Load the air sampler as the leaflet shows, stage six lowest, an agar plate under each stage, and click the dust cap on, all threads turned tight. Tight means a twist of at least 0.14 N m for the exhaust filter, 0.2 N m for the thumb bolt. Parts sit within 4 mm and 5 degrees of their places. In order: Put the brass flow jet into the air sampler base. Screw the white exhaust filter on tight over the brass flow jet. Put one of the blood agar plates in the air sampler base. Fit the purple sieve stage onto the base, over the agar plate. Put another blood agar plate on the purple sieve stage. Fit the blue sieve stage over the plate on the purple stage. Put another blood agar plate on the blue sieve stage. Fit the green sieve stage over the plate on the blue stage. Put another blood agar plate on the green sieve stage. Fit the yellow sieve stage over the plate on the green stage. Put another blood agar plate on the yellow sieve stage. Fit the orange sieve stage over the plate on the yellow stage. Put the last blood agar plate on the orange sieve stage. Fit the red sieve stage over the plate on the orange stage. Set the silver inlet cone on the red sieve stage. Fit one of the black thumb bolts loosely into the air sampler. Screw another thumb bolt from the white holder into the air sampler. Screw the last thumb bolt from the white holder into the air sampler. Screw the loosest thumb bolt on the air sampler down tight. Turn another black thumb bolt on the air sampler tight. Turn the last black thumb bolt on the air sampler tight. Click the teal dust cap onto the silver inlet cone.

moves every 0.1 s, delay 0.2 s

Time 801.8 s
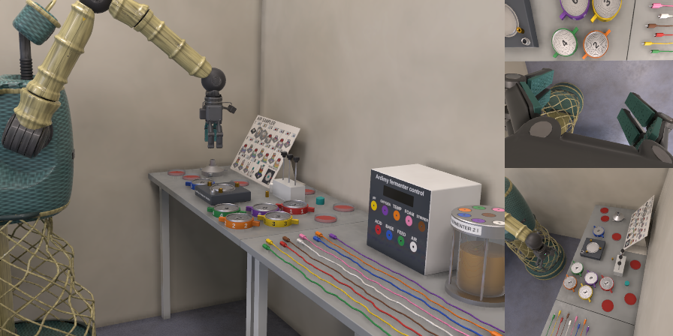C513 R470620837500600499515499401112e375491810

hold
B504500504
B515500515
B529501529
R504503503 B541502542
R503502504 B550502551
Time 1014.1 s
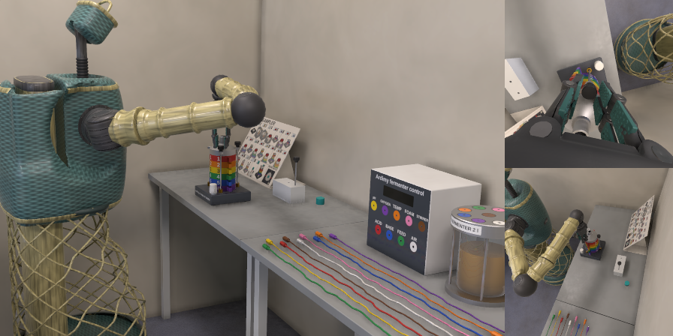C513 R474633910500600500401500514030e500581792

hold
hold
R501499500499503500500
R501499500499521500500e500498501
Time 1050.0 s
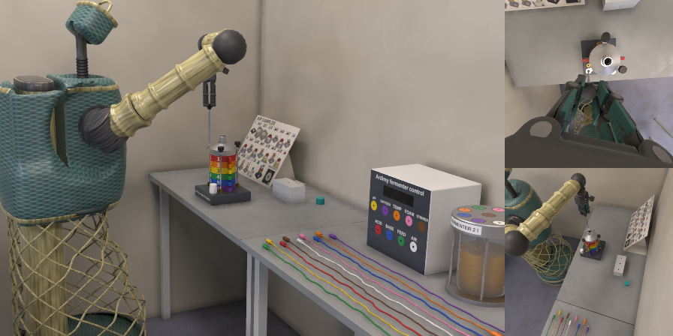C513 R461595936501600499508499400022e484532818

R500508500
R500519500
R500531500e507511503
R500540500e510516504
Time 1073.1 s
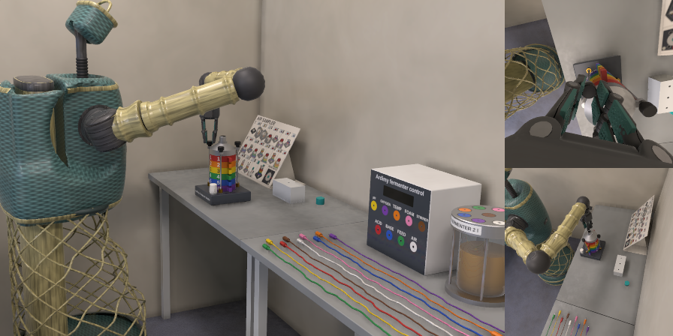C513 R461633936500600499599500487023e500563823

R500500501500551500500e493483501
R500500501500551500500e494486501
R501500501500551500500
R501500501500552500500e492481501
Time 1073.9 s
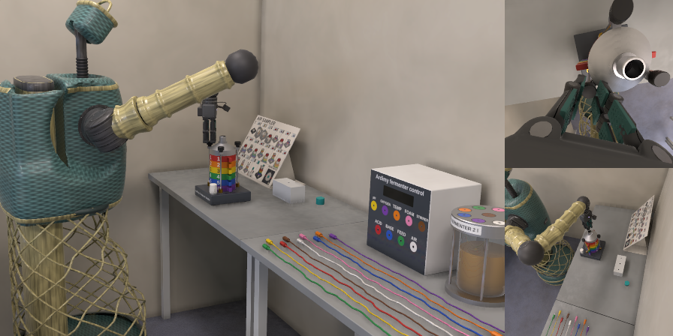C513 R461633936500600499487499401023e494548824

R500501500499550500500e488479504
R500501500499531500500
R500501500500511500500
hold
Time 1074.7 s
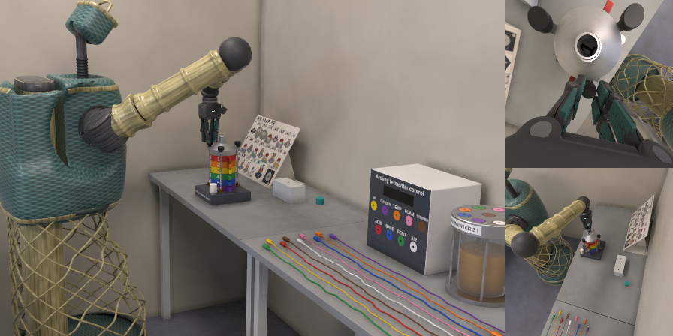C513 R461633936500600499420499440023e488538825

R500500500
R500500500500496500500
R500499500500477500500e506510499
R500498500500457500500e511519498
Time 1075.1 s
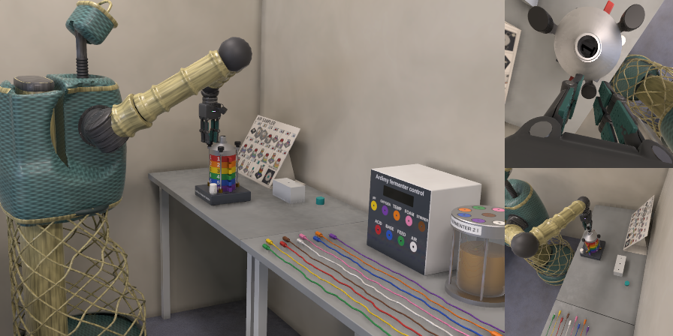C513 R461633936500600499421499439030e488538825

R500499500500448500500e512521498
R500500500500447500500e511521498
R499500501500447499500e510520499
R499500501500447500500e510520498
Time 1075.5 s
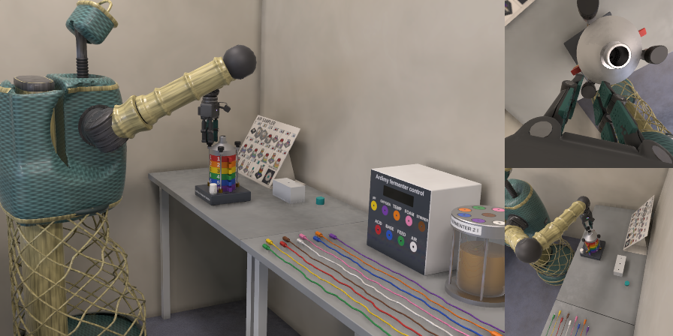C513 R461633936500600499473499404030e492544824

R500500500500447500500e509519499
R500500500500448500500e508517499
R500500500500449500500e507517500
R500500500500449500500e506516500
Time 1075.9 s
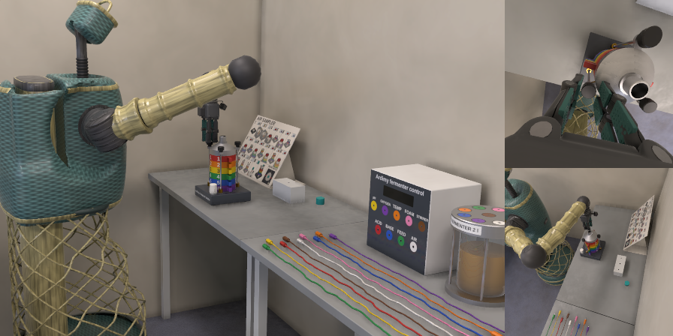C513 R461633936500600499551499414030e496553823

R500500500500449500500e506516500
R500500500500449500500e506516501
R500500501500449499500e505514501
R499500501500449500500e505515501
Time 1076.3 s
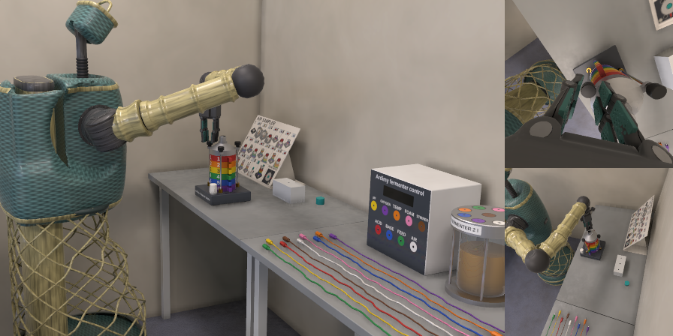C513 R461633936500600499597500474030e499560823

R499500500500449500500
R500500500500449500500e505514500
R500500500500449500500e505516501
R500501500500449500500e504515501
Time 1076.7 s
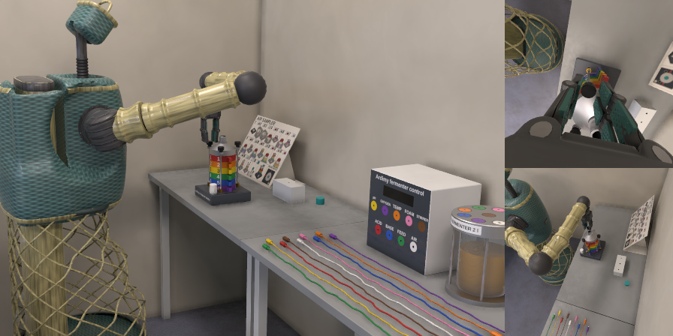C513 R461633936500600499587501549030e501566823

R500500500500449500500e503512501
R499499500500450500500e503512502
R500500500500449500500e503513502
R500501500500449500500e503513501
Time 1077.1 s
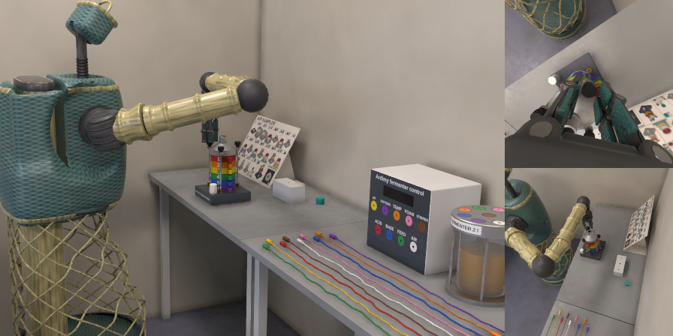C513 R461633936500600499528501596030e503573824

R500500500500449500500e503512501
R499499501500449500500e503512502
R499500501500454500500
R500501500500473500500
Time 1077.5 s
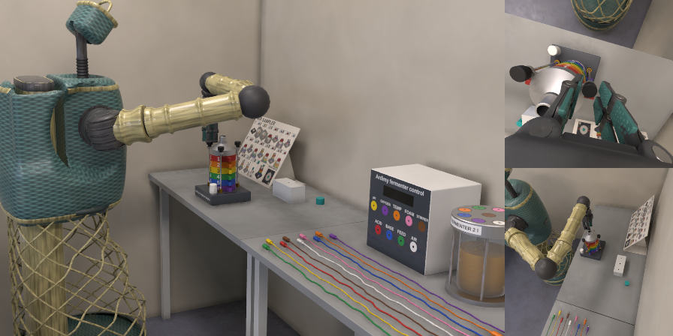C513 R461633936500600499452501588030e504578824

R500501500500491500500
hold
hold
R500501500500500500485
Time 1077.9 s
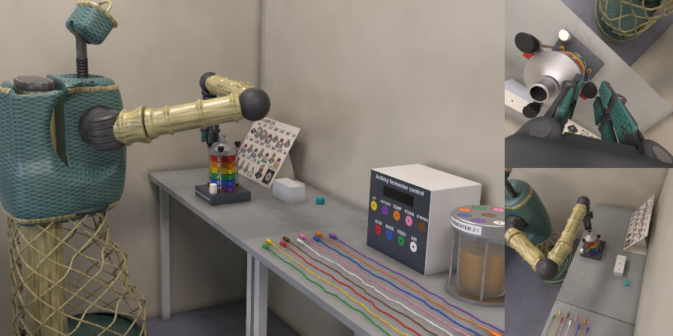C513 R461633936500600499425501567030e505580824

hold
hold
R500500500
R500500500500506499500e501503500
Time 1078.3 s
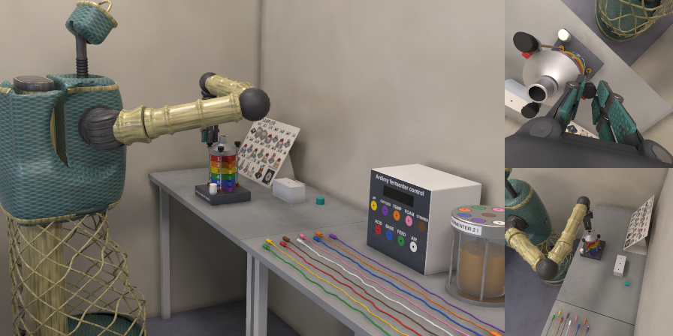C513 R461633936500600499425500566022e505581824

R500500500500524499500
R500500500500542500490e498491499
R500500500500550500500e498489497
R500500500500551500500e497488499
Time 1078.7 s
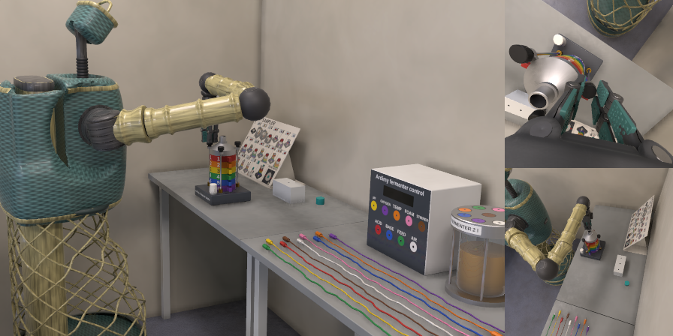C513 R461633936500600499444501583022e505580825

R500500500500551500500e497488499
R500500500500551500500e497488499
R500500500500551500500e497488499
R500500500500551500500
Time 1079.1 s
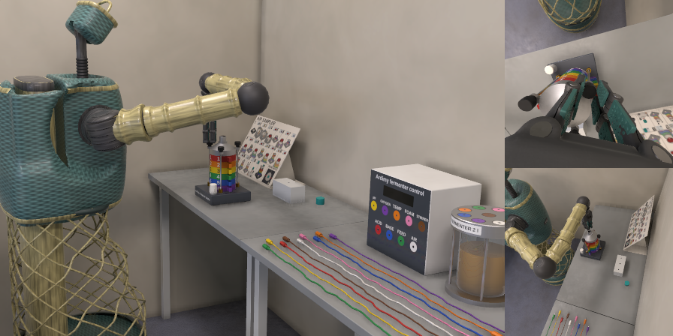C513 R461633936500600499518501598022e504575824

R500500500500551500500e496486499
R500500500500551500500e496488499
R500500500500551500500e496488500
R500500500500551500500
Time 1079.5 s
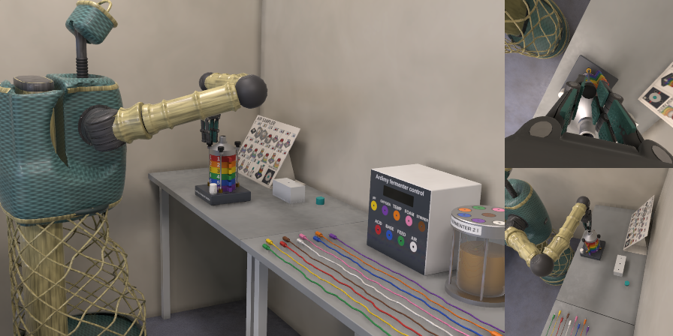C513 R461633936500600499582500558022e502569823

R500500500500551500500e495485500
R500500500500551500500
R500500500500551500500e494484500
R500500500500551500500e495487501
